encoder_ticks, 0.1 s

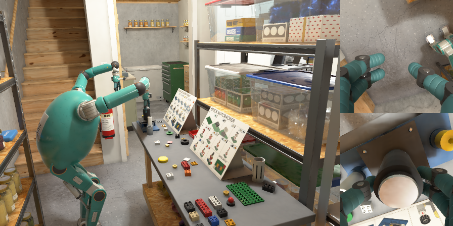R joints 131 40 -86 76 109 -89 7, 553 -9 138, 0 1 -100, 55 83 1, 49, tips 0 -32 145, 12 34 146, -12 34 146. L joints 140 96 -88 105 -65 105 -86, 441 347 241, -1 0 -100, -58 -81 0, 31, tips 0 25 145, 12 -23 147, -12 -23 147. Torso joints 382. Base. Camera -259 -1866 683, 46 84 -27, 87 -49 -3
3537,2500,1074,2911,3284,1037,2129,49,0,-32,145,12,34,146,-12,34,146,3646,3144,1043,3239,1307,3241,1072,31,0,25,145,12,-23,147,-12,-23,147,382,0,0,2048

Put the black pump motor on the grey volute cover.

3535,2501,1070,2917,3283,1043,2132,35,0,-1,133,12,8,139,-12,7,138,3645,3145,1043,3241,1307,3240,1073,32,0,24,145,12,-24,147,-12,-24,147,383,0,0,2048
